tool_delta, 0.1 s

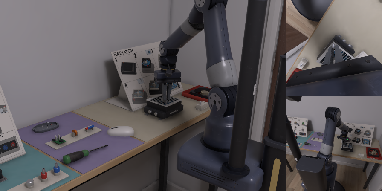R 124 586 1607, 1 100 0, -96 0 -28, 8. Base. Camera 692, 1 34 94, 100 -3 0

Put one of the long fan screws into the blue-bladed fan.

R501500505500500500492 B500500500
